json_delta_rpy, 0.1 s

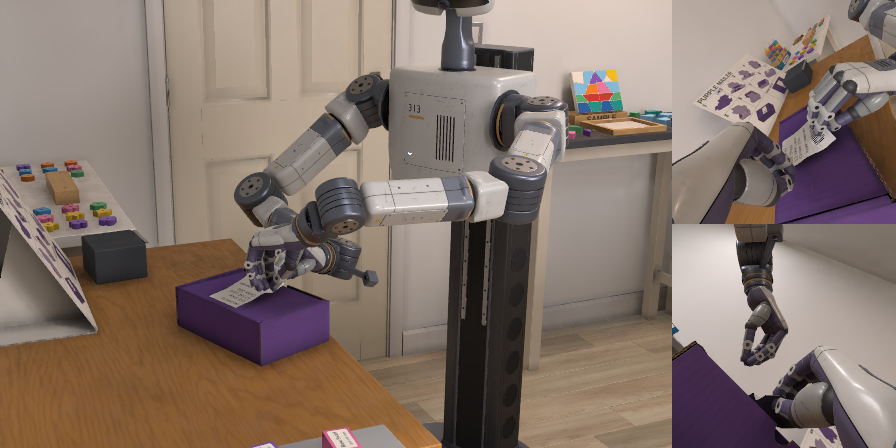R 614 6 922, 94 -4 -34, 34 20 92, 0, tips 15 42 124, 21 55 125, 4 53 126, -12 50 121, -27 50 109. L 677 75 945, 4 -26 -97, -11 96 -26, 0, tips 15 -43 124, 21 -53 125, 4 -51 125, -12 -51 122, -28 -53 109. Base. Camera 1713 1162 1493, -71 -64 -28, -67 74 0

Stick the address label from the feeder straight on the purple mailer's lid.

{"left": {"position": {"x": -1.8, "y": -14.9, "z": -1.0}}}
